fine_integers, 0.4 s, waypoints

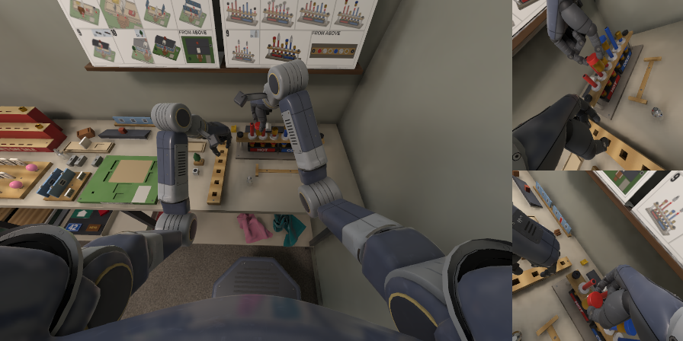R 571 9 204, -1 0 -100, 91 42 -1, 15, tips 15 26 124, 16 67 126, 6 45 62, -10 43 56, -22 42 51. L 514 138 134, -1 0 -100, -82 57 1, 19, tips 14 -23 124, 15 -71 126, 6 -44 74, -10 -40 66, -21 -39 59. Base. Camera 105 3 610, 56 2 -83, 3 -100 0
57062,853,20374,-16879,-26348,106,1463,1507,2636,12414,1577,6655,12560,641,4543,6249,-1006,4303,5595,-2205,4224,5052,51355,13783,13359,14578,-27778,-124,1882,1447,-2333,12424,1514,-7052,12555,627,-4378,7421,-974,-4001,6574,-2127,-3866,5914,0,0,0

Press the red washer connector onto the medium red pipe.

62022,3551,21821,-16824,-26464,30,0,1616,4416,11919,1788,4975,12045,643,4546,6241,-1035,4239,5627,-2170,4226,5041,51363,13820,13351,14574,-27776,-127,1892,1463,-2339,12426,1496,-7009,12551,614,-4408,7379,-978,-3991,6568,-2079,-3876,5893,5,16,0
